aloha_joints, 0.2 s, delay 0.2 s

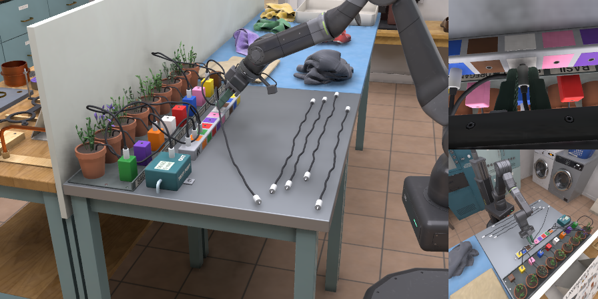R joints 16 39 75 5 26 -8, 699 -235 53, 62 -13 -77, 20 98 0, 12. Torso joints 281. Base. Camera 535 1300 640, 9 -90 -43, -100 -9 -3
[0.271, 0.685, 1.315, 0.090, 0.455, -0.131, 0.11, 0.281, 0.000, 0.000, 0.000]

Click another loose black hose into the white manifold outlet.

[0.267, 0.723, 1.316, 0.069, 0.459, -0.104, 0.00, 0.280, 0.000, 0.000, 0.000]
